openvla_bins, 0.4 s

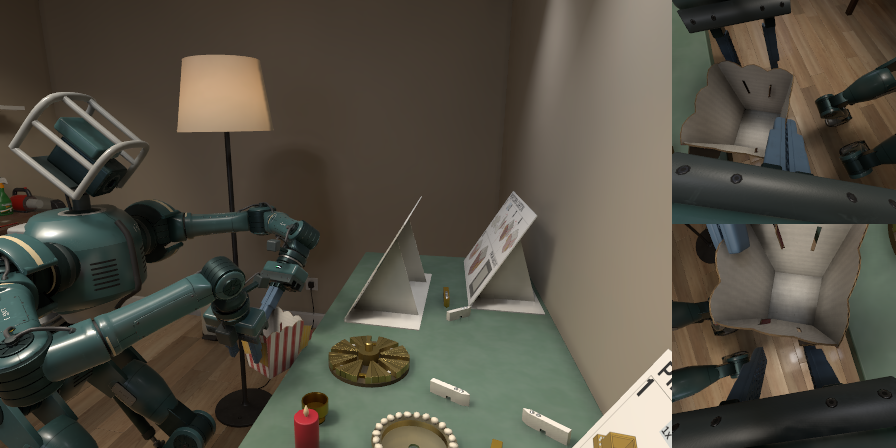R -184 263 882, 7 81 59, 94 15 -31, 43. L -162 201 979, -40 83 -39, -73 -3 68, 1. Base. Camera 1291, -1 -98 -22

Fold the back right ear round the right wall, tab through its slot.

130 124 131 130 139 132 101 128 128 128 128 128 128 0 128 128 128
